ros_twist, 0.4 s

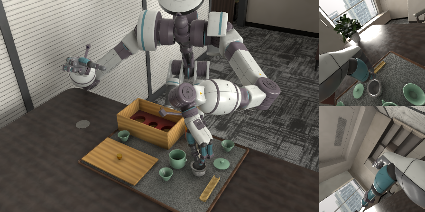R 706 -304 1150, 51 85 14, 75 -53 41, 119, tips 21 -14 152, 30 130 154, 6 130 155. L 904 182 893, 11 2 -99, -62 -78 -9, 0, tips 22 -48 153, 24 -71 155, 9 -54 93. Camera 1836 263 1760, -81 -19 -55, -21 98 -4

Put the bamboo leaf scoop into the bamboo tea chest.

right_twist: {linear: {x: 0.000, y: 0.000, z: 0.000}, angular: {x: 0.00, y: 0.00, z: 0.00}}
right_gripper: {position: 0.119}
right_thumb: {thumb_x: 0.000, thumb_y: 0.000, thumb_z: 0.000}
right_index: {index_x: 0.000, index_y: 0.000, index_z: 0.000}
right_middle: {middle_x: 0.000, middle_y: 0.000, middle_z: 0.000}
left_twist: {linear: {x: 0.060, y: 0.070, z: -0.019}, angular: {x: -0.03, y: 0.11, z: 0.33}}
left_gripper: {position: 0.018}
left_thumb: {thumb_x: 0.000, thumb_y: 0.026, thumb_z: 0.000}
left_index: {index_x: -0.002, index_y: -0.023, index_z: 0.000}
left_middle: {middle_x: 0.000, middle_y: 0.000, middle_z: 0.000}
